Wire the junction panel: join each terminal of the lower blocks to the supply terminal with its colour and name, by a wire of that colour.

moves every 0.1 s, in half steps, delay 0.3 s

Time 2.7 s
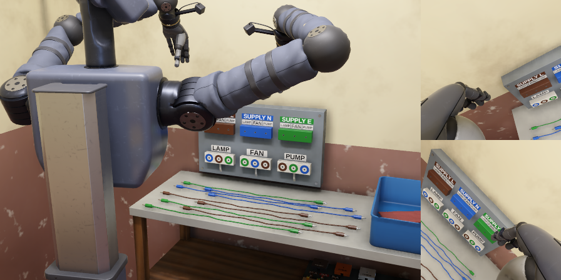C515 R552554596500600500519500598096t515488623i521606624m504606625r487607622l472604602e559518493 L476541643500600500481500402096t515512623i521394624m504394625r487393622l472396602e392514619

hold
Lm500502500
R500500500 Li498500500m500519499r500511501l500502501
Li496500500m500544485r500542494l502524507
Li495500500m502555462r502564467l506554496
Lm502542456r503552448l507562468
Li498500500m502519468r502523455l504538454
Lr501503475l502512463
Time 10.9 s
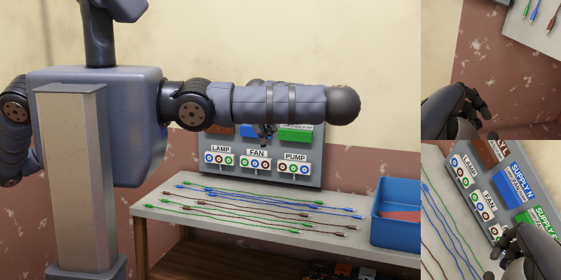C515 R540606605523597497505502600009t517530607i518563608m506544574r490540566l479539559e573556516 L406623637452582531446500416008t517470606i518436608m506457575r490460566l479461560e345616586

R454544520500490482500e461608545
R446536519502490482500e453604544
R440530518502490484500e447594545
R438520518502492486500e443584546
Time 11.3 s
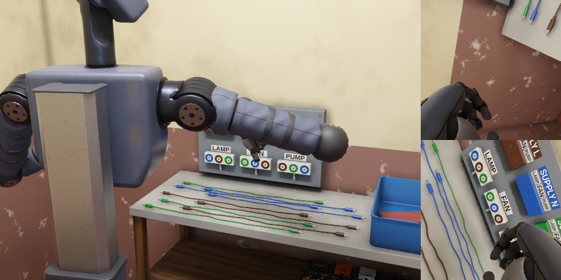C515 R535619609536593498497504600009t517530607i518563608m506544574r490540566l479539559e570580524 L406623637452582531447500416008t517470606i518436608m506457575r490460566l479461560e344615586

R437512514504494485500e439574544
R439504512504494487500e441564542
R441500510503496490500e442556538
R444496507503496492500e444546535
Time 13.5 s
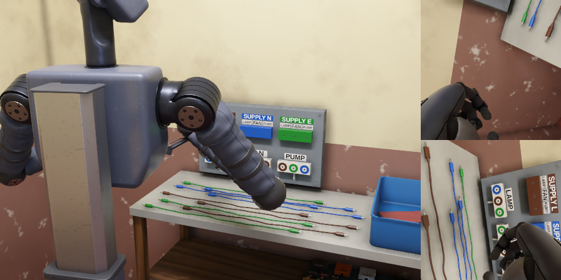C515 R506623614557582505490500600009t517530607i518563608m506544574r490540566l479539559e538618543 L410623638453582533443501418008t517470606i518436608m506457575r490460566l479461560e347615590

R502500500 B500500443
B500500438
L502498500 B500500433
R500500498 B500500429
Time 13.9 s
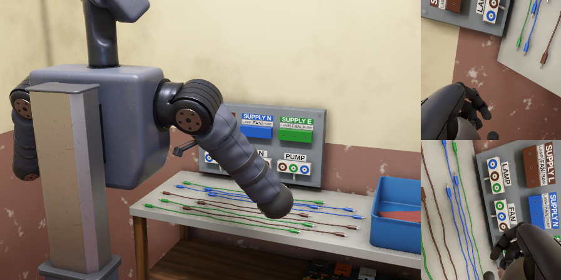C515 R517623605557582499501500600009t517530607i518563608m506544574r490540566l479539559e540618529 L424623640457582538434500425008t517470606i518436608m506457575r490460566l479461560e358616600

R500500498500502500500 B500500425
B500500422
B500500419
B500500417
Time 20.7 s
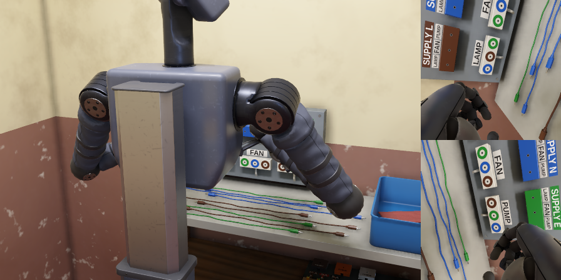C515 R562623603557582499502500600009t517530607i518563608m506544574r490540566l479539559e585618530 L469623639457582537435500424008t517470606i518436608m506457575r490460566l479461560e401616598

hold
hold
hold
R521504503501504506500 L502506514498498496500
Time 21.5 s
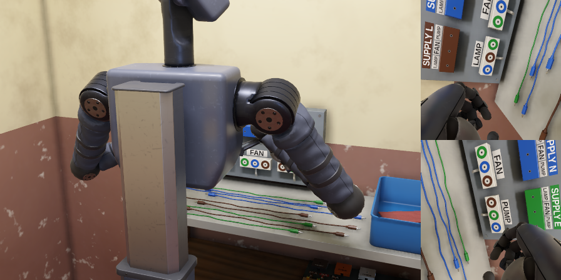C515 R563624604556583498503500600009t517530607i518563608m506544574r490540566l479539559e586618528 L469624640458583537434500425009t517470606i518436608m506457575r490460566l479461560e401615598

R599524516508516527500 L509532573489484477500
R599526514508516527500 L507536570489484475500
R599530514507516525500 L506542562489484475500
R592544508507516523500 L504552550489486477500
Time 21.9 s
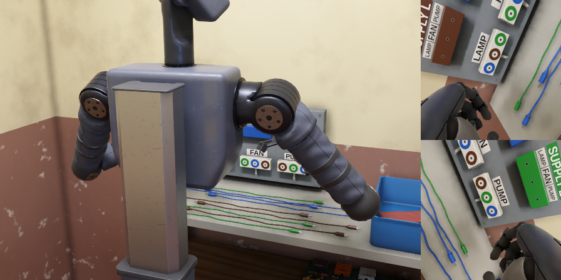C515 R578627606544590497512498599009t517530607i518563608m506544574r490540566l479539559e592614518 L471628651464589528440502420009t517470606i518436608m506457575r490460566l479461560e402616599

R583556505507516523500 L503562538489486477500
R566570500507512519500 L502568530489486479500
R550574496504510516500 L506564528492488481500
R531564494503506510500 L507548525494492487500
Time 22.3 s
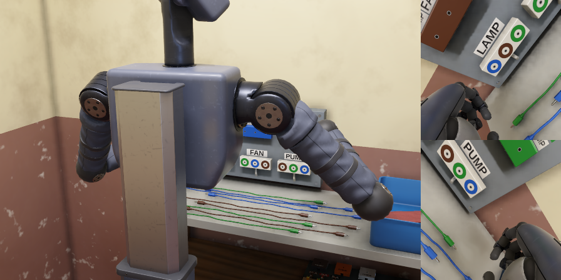C515 R601636609523597497526497597009t517530607i518563608m506544574r490540566l479539559e596610510 L473639666480597515452503412009t517470606i518436608m506457575r490460566l479461560e406618598

R518546496503504506500 L507528523497494492500
R506524497 L506510513
R500508498
hold
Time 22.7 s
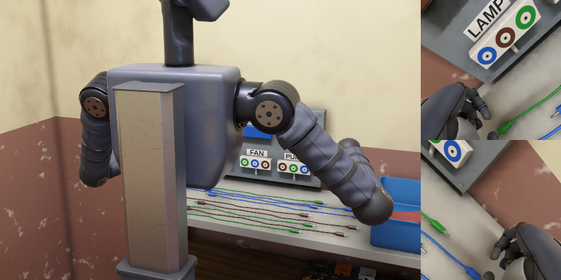C515 R612650608510600500533497594009t517530607i518563608m506544574r490540566l479539559e594611506 L475652672492599506460502408009t517470606i518436608m506457575r490460566l479461560e408620595

hold
hold
hold
L500516500
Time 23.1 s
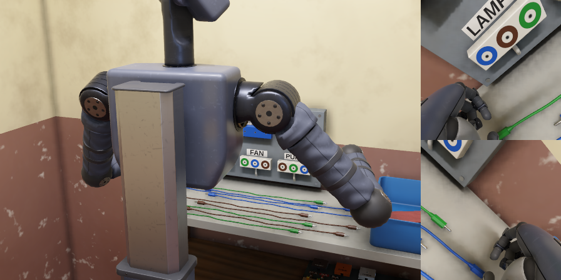C515 R613654608509600500534497594009t517530607i518563608m506544574r490540566l479539559e593612505 L476654673493600506462503408009t517470606i518436608m506457575r490460566l479461560e410621596

L500532500
L500540500
L500538500502500500500
L500534500
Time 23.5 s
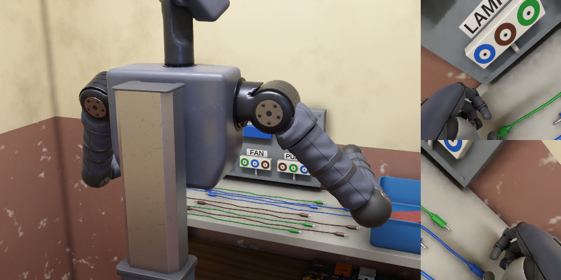C515 R612654608509600500534497594009t517530607i518563608m506544574r490540566l479539559e593612505 L476655673493600506461503408009t517470606i518436608m506457575r490460566l479461560e410621596

L500524500
L498518498
hold
hold
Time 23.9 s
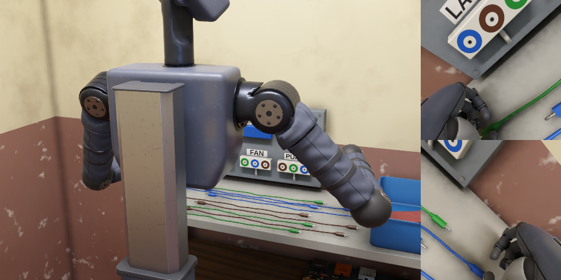C515 R613654608509600500534497594009t517530607i518563608m506544574r490540566l479539559e593612505 L476663673493600506462503408008t518469606i518436608m506457575r490460566l479461560e411622594

Lt500500501
hold
Lt500496501i500504501
hold
Lt500496500i500505500
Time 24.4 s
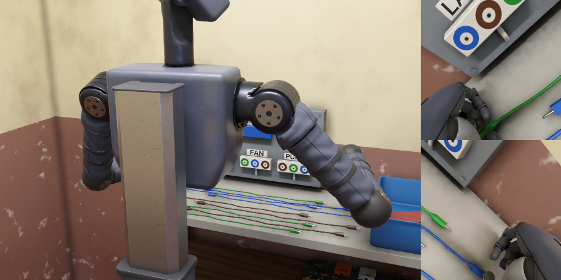C515 R612654608509600500534497594009t517530607i518563608m506544574r490540566l479539559e593612505 L476664673493600507462504408008t517470606i518436607m506457575r490460566l479461560e411622593

Lt500497500i500505500
Li500505500
L498506498t500503500i500500501
Lt501494496i501507496m500500498r500500498l500500499
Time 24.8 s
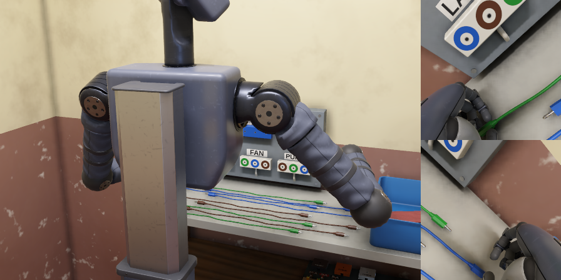C515 R612654608509600500534497594009t517530607i518563608m506544574r490540566l479539559e593612505 L476664674493600507462504408003t517466606i518440608m506457574r490460566l479461560e411622593

Lt502485491i503515491m500500497r500500497l501500497
Lt503478487i504519487m500500497
Lt503481488m500500497r500500497l501499497
Lt503480489i504520487m500500497r500500497l501500497
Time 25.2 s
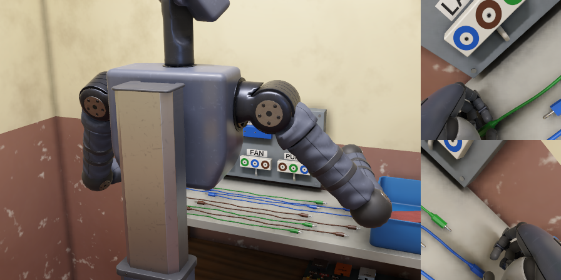C515 R612654608509600500534497594009t517530607i518563608m506544574r490540566l479539559e593612505 L476664674493600507462504408002t517466605i518442607m506457574r490460566l479461560e411622593

Lm500500497
L498502498m500500497r500500497l500500498
L498490498m500500497l500500498
L498472496e489492509
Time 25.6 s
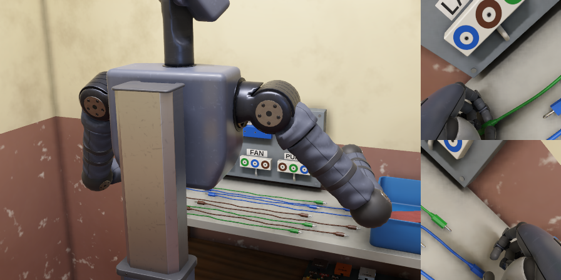C515 R612654608509600500534497594009t517530607i518563608m506544574r490540566l479539559e593612505 L476664674493600507462504408000t517463604i519443606m506457570r490460562l479460556e411622593

L495452491t504481488i505521485m500500497r500499498l500499498
L492444481
L491452479
L494466485i505520485m500499498r499499498l500499499
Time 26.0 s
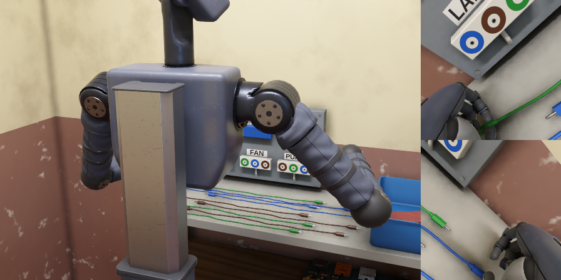C515 R612654608509600500534497594009t517530607i518563608m506544574r490540566l479539559e593612505 L476661673493600507461504408000t517463605i519443607m506457566r490460559l479460553e410622594

L497484492
hold
Lm500499500r500498499
hold
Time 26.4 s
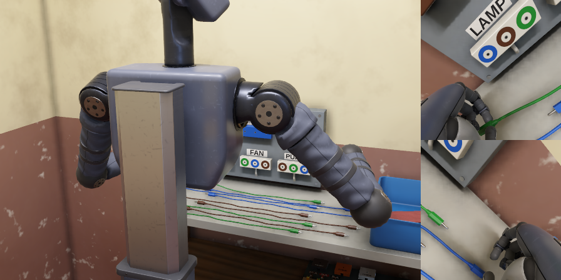C515 R612654608509600500534497594009t517530607i518563608m506544574r490540566l479539559e593612505 L474651669493600507461504408000t518463605i519443607m506457564r490459557l479459552e406621594

L500498500500502500500
L503492496500508498500
L509486489502514498500
L514480482503524496500
L519474477503530494500
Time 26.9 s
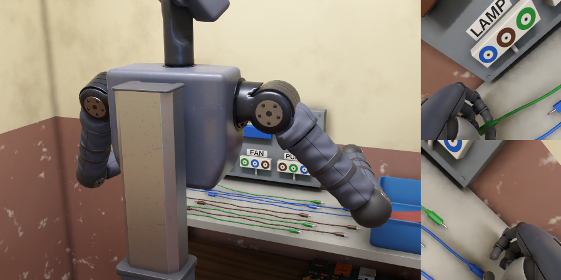C515 R612654608509600500534497594009t517530607i518563608m506544574r490540566l479539559e593612505 L474651669493600507460503408000t518463605i519443607m506455563r490457556l478459551e406620594

L521470475505534493500
L523470475505534493500
L523472477503534494500
L525474479503536492500
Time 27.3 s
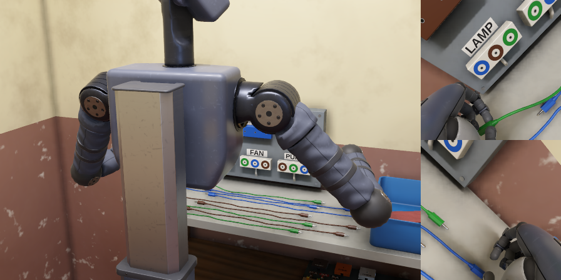C515 R612654608509600500534497594009t517530607i518563608m506544574r490540566l479539559e593612505 L477647666497600509447506416000t518463605i519443607m506455563r490457556l478459551e402619594

L527480478505536491500
L530484480505534493500
L534490482505534493500
L538494483503534494500
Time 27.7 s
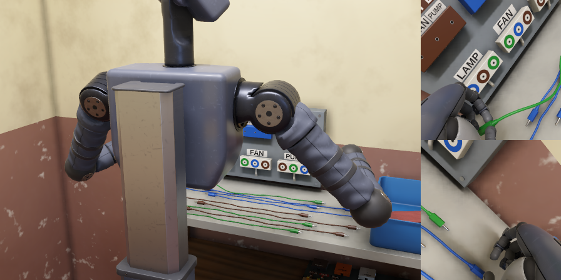C515 R612654608509600500534497594009t517530607i518563608m506544574r490540566l479539559e593612505 L483640660507599513425513435000t518463605i519443607m506455563r490457556l478459551e398615596

L540500485503534494500
L543500488505534491500
L543502486505534491500
L543502486505536493500
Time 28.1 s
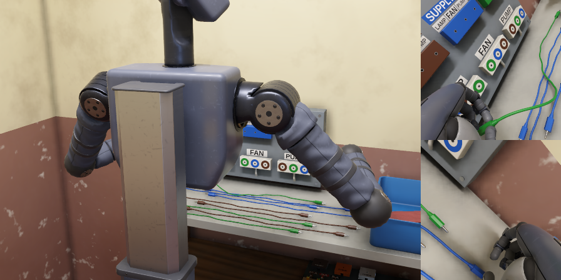C515 R612654608509600500534497594009t517530607i518563608m506544574r490540566l479539559e593612505 L491638656514598514412519457000t518463605i519443607m506455563r490457556l478459551e397613599

L543502486503536494500
L543502486503534494500
L543502486505534493500
L543502486505534493500
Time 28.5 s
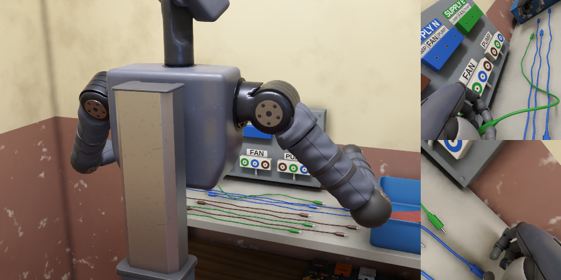C515 R612654608509600500534497594009t517530607i518563608m506544574r490540566l479539559e593612505 L501638653523597512405525482000t518463605i519443607m506455563r490457556l478459551e400612603

L543502488503534494500
L545504490503534494500t503481489i505521484
L551510504505534493500
L555518517505532493500
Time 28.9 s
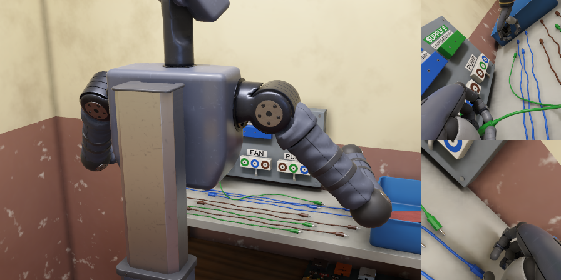C515 R612654608509600500534497594009t517530607i518563608m506544574r490540566l479539559e593612505 L511639650530595508405530508000t518463605i519443607m506455563r490457556l478459551e407611607

L549518524503526494500
L537514523503516496500
L520508514502508500500
L504502503
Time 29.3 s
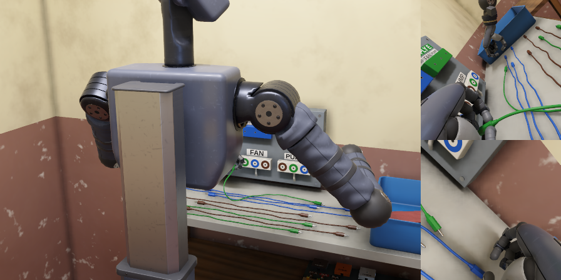C515 R612654608509600500534497594009t517530607i518563608m506544574r490540566l479539559e593612505 L521641651536593504410533529000t517463605i519443607m506455563r490457556l478459551e420610612

hold
hold
R500516502500504500500 L506498513
R498532502500506500500 L511498527500498498500
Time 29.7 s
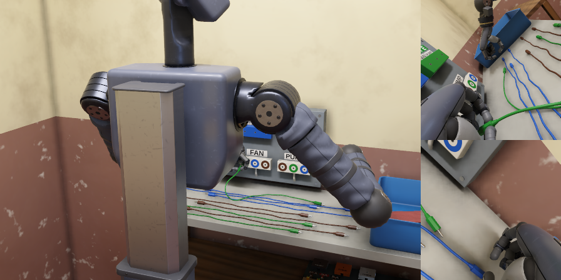C515 R612654608509600500534497594009t517530607i518563608m506544574r490540566l479539559e593612505 L526643654537593501413534537000t517463605i519443607m506455563r490457556l478459551e429609614

R496540502500506500500 L514498532
R498538502500504500500 L512500531502498500500
R498532500 L509498523504498499500
R498522500 L506498515
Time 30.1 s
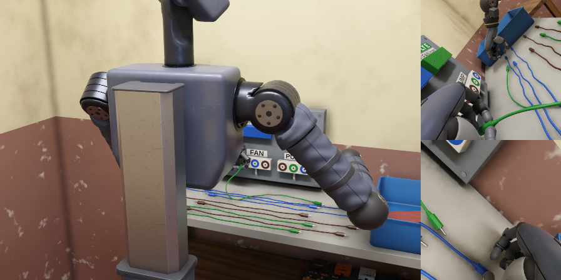C515 R612657608509600500536497593009t517530607i518563608m506544574r490540566l479539559e591614506 L527643657538593502413535536000t517463605i519443607m506455563r490457556l478459551e431608615

R500512500 L503498510502498500500
R500506500 L501498506504498498500
R500506500498502500500 L499494508506496497500
Ri499501500 L498488512508496497500
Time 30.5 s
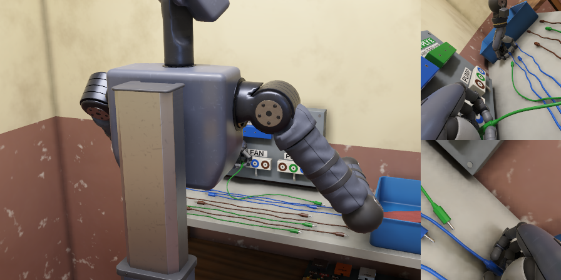C515 R612664609509600500538497592009t517530606i518563608m506544574r490540566l479539559e589616507 L529642662538592503413535536000t518463605i519444607m506455563r490457556l478459551e435606617

L500488516508496497500
L500490518506496497500
Li505521482
Ri499501501
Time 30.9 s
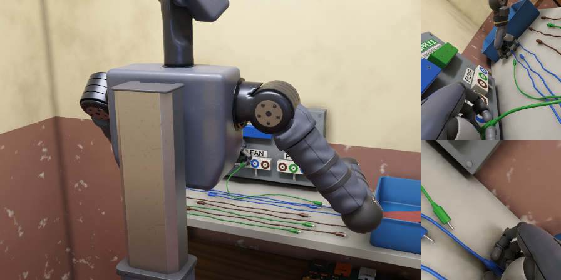C515 R612664608509600499539497592008t517530606i518563607m506544574r490540566l479539559e589616507 L529641663540591508413535536000t518463605i519443608m506455563r490457556l478459551e434606617

hold
hold
hold
Rt501500501
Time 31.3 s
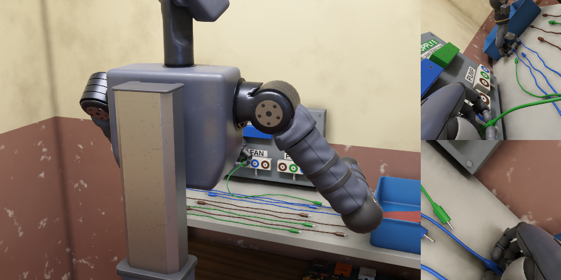C515 R612664608509600499539497592008t517531606i518564607m506544574r490540566l479539559e589616507 L529641663540591510413535535000t518463605i519443608m506455563r490457556l478459551e434606617

Rt500504501i500496501 L499496506t501490495i502512492
L498498500t501500500i500501500
Rt500504500i500495500 L498500498t500501500i499499500
Rt500503500i500495500 Lt500503500i498497500
Ri500495500 L497500492502502500500i499497499
Rt501501499i501497499 L493500481502504500500t500502500
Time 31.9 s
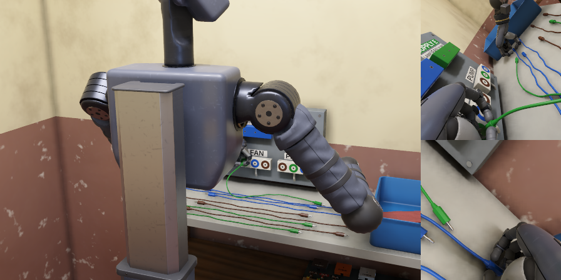C515 R612664609509600499539497592005t517533606i518561608m506544574r490540566l479539559e589616507 L529641664541591510413535535000t518464606i521443608m506455563r490457556l478459551e433607616

Rt501510494i502489494m500500497r500500498l500501498 L493500479502504500500i500497500m500500501r500501501l500500501
Rt503518488i504483488r500500497 Li500498500m500501505r500502504l500500503
Rt503520487i504481487m500500497l501500497 Lm500502507r500501503l500501503
Rt503521487i505480486m500500497r500500497l501501498 Li499500500m500501508r500501506l501502505
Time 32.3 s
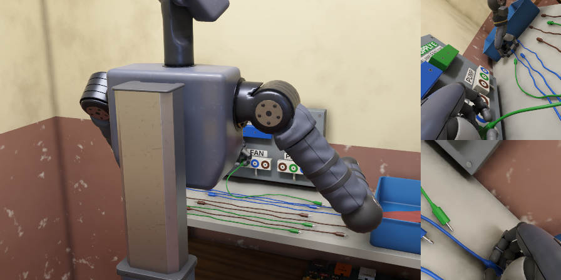C515 R612664609509600500539497592002t517535606i518558608m506543574r490540566l479539559e589616507 L528641662541591511414535536005t518467606i518440608m506455563r490457556l478459551e431608615

Rm500500497r500500497l501501498 Lm500500506r500501505l500501503
R498496498t503520488m500500497l500500498 Lt499495500i500505500m500500504r500501506l501501505
R498482498i505479486m500500497r500500497l500500498
R500462500 Li501505500
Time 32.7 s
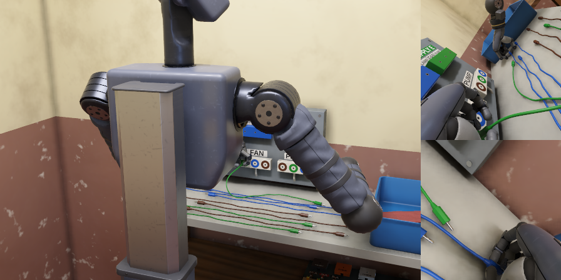C515 R612664609509600499539497592000t518537604i519557606m506544571r490540563l479539557e589616507 L528641660541591511414535537005t518468606i519438608m506457569r490459559l478459554e430608615

R500446500m500500497r500501497l500501498 Li500505500
R500444500 Lt500504500i500505500
R500456500m500500497r500501498l500501498 Li500505500
R500474500 L501500504t501498499i501504498
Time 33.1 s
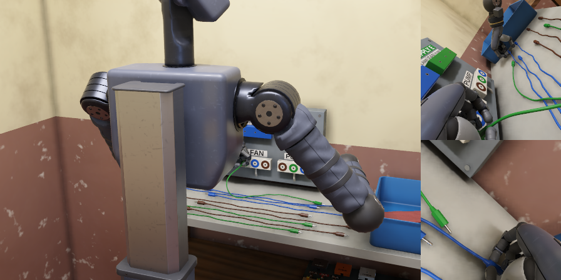C515 R612660609509600499539497592000t518537605i519557607m506544567r490540559l479540554e590615507 L528641660541591511414535537000t517463606i518442608m506457574r490460566l479461559e430608615

L503500510t502487494i503511492m500499498r500500498l500500498
Rm500501499r500501499 L504498514t503478488i504517486m500500497r500500497l500500497
L502496518t502479487i504518486m500500497
L503494522t503479486i505520484m500500497r500500497l501499497
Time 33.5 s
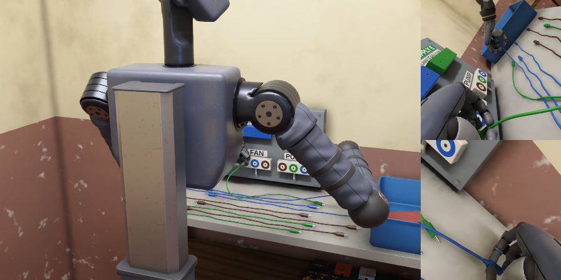C515 R612651608509600499539497592000t518537605i519557607m506544564r490541557l478541552e592613507 L528641660541591511414535537000t517466606i519447608m506457574r490460566l479461559e430608615

L505494526m500500497r500500497
L506494530t502479486m500500497l501499498
Lm500500497r500500497l500500498
L503494520
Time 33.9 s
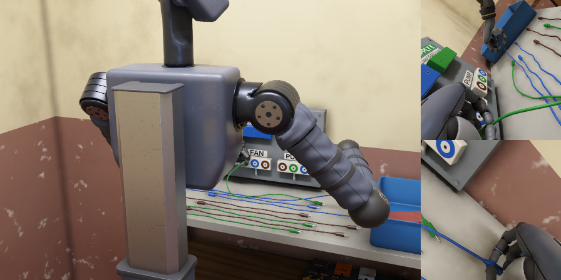C515 R612650608509600499539497592000t518537605i519557607m506545563r490542556l478541551e592613507 L528641661541591510414534538000t519462604i519447607m506457570r490460563l479461556e432607616

L499494510t502479486i505521484m500500497r500499497l500500498
L499496506
hold
Lm500499498r499499498l500499499
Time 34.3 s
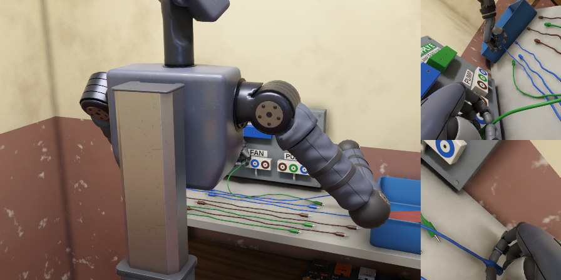C515 R612650608509600499539497592000t518537605i519557607m506545563r490542556l478541551e592613507 L529641662541591510414534538000t519461605i519447607m506457567r490460559l479460554e433607616

hold
hold
L498498502t502481487i505519485m500499500r500499500
L498498498t500491495i502508493m500500502r500501504l500500502
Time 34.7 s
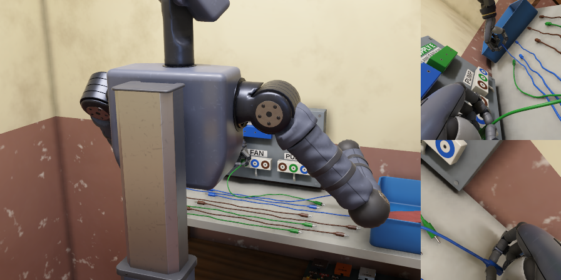C515 R612651608509600499539497592000t518537605i519557607m506545563r490542556l478541551e592613507 L529641662541591510414534538000t519461605i519447608m506456564r490459557l479459552e432607616

Rt503519488i505479484r499501499 L498498498t499503500i499494499m500501506r500502508l501502505
R498496500500498500500 L498496496500498500500t499509503i499489500m500501510l500501504
R482484502502492500500 L491482495500494502500t499510503i499489500l500502505
R465470509504486499500 L481468492501488504500t499508502i499493501r500500502l500501504
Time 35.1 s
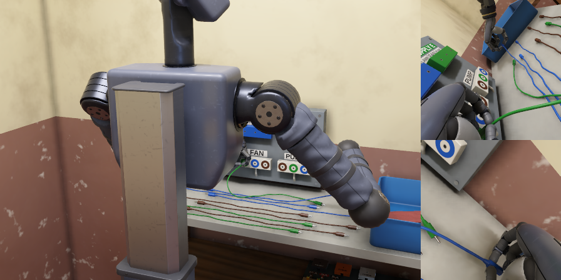C515 R612651609509600499539497592000t518537605i519557607m506545563r490542556l478541551e592613507 L529641662541591511414534538000t519461605i519447608m506455563r490458557l478459552e432608616

R443454513506478501500 L474470489501480506500t500502500i500498501m500500502r500500502l501501503e449498498
R428438517506470501500 L472470487501472506500
R420432520508466501500 L470486484499468508500t500499499i500501500
R420434522508466501500 L474494483499466508500
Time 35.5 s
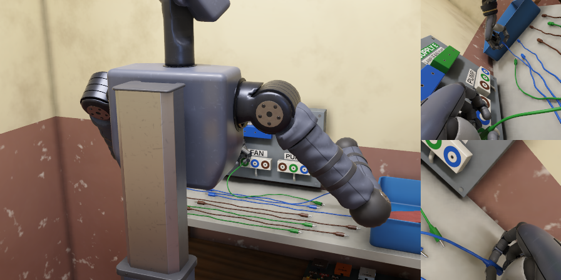C515 R610649609509600500535496594000t518537605i519557607m506545563r490543556l478541551e593612507 L527639661539591512412533535008t518469607i518436607m507456573r490460564l478461557e428608615

R418442523508466503500 L476496483499466508500
R415448527508466503500 L476494483499466508500
R407462532508464503500 L474494483499466508500
R404474536508464503500 L472496485499466508500
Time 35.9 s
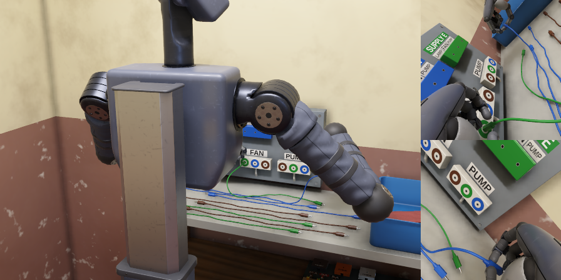C515 R592634614508599508511491599000t518537605i519557607m506545563r490543556l478541551e596610510 L520634658530593521405528512009t517470606i518436608m507457574r490460566l479461559e417608613

R404490540508466503500 L470496488499466508500
R405504542508466501500 L468494488499466508500
R405512542508466501500 L459492493499464508500
R405512544508466503500 L447492499501464510500
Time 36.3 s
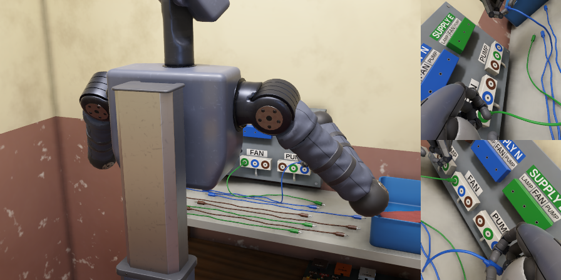C515 R575626620504599515488485598000t518537605i519557607m506545563r490543556l478541551e595611519 L515633655519595526403522491009t517470606i518436608m507457574r490460566l479461559e412611609

R405512544508468503500 L436492504501466510500
R407514544508468501500 L428494507499468510500
R407514544508466501500t502519489i505479483 L425492510499466508500
R407514544508466503500 L425494510499466508500
